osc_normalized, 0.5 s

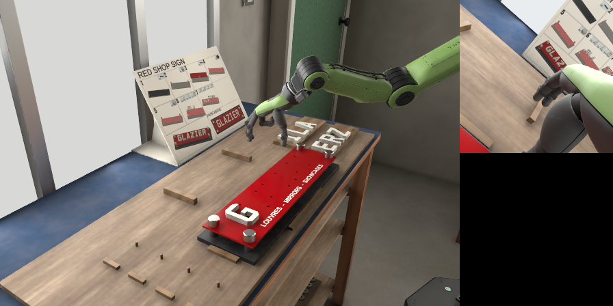R 608 -511 108, 0 0 -100, 51 -86 0, 81, tips 15 -1 124, 24 95 126, 7 95 125, -10 40 66. Base. Camera 1288 252 579, -52 -72 -45, -81 58 1

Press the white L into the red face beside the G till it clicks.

[0.000, 0.003, 0.000, 0.000, 0.000, 0.000, -0.69, 0.000, 0.000, 0.000, 0.000, 0.000, 0.000, 0.000, 0.000, 0.000, 0.000, 0.000, 0.000, -0.604, 0.059, -0.319]
